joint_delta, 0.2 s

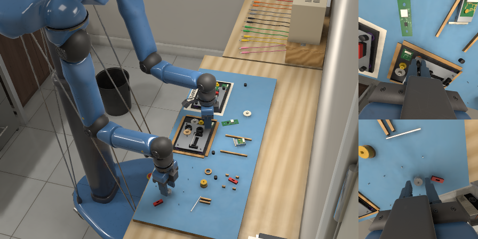R joints 18 -5 112 0 -107 -3, 386 -312 55, 0 0 -100, -26 -97 0, 36. L joints -25 8 98 0 -106 40, 445 43 59, 0 0 -100, 26 -97 0, 12. Torso joints 720. Base. Camera 821 -1246 1400, -26 67 -70, 95 30 -7

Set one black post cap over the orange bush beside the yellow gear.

R500499494500508500500 L500499492500509500488 B500500500
